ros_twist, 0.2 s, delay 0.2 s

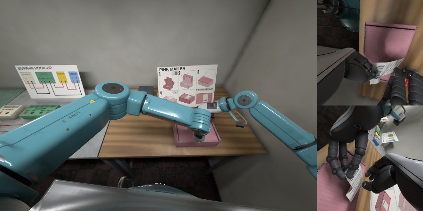R 464 -172 1033, 22 7 -97, 9 99 9, 14, tips 16 32 124, 21 61 125, 4 62 125. L 407 -191 1025, 69 -56 -45, 50 -8 86, 0, tips 16 -44 124, 22 -53 125, 4 -51 125. Base. Head 6 48. Camera 109 9 1500, 66 7 -74, 11 -99 0

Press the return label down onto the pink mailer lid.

right_twist: {linear: {x: -0.006, y: -0.004, z: -0.017}, angular: {x: 0.00, y: 0.02, z: 0.01}}
right_gripper: {position: 0.013}
right_thumb: {thumb_x: 0.000, thumb_y: 0.000, thumb_z: 0.000}
right_index: {index_x: 0.000, index_y: 0.000, index_z: 0.000}
right_middle: {middle_x: 0.000, middle_y: 0.000, middle_z: 0.000}
left_twist: {linear: {x: -0.001, y: -0.004, z: -0.022}, angular: {x: 0.00, y: 0.00, z: 0.00}}
left_gripper: {position: 0.000}
left_thumb: {thumb_x: 0.000, thumb_y: 0.000, thumb_z: 0.000}
left_index: {index_x: 0.000, index_y: 0.000, index_z: 0.000}
left_middle: {middle_x: 0.000, middle_y: 0.000, middle_z: 0.000}
cmd_vel: {linear: {x: 0.000, y: 0.000}, angular: {z: 0.00}}
head: {pan: 0.00, tilt: 0.00}
